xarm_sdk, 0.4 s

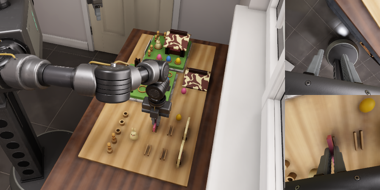R 563 -332 51, 1 0 -100, 87 -50 1, 7. L 410 290 210, 0 0 -100, 7 -100 0, 40. Camera 339 -1046 1006, 16 67 -73, 97 -22 0
right.set_servo_cartesian([563.4, -331.6, 51.3, 179.6, 0.0, 60.3])
right.set_gripper_position(58)
left.set_servo_cartesian([409.8, 289.6, 209.6, -180.0, 0.1, 3.7])
left.set_gripper_position(309)

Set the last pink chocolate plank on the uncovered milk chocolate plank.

right.set_servo_cartesian([559.5, -262.3, 112.0, 180.1, 0.0, 60.8])
right.set_gripper_position(60)
left.set_servo_cartesian([409.4, 290.0, 209.6, -180.0, 0.1, 3.7])
